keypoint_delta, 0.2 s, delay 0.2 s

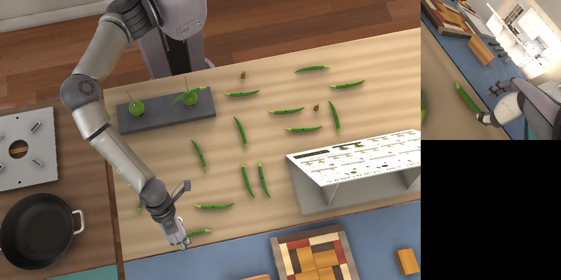R -115 1051 59, 9 100 -2, 34 -4 -94, 34, tips 13 16 105, 20 63 106, 5 63 105, -8 34 56. Base. Camera 1109, -3 95 31, 100 3 0

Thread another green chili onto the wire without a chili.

R507513492498501502499500493t500500500m500501500r500500500 B500500500
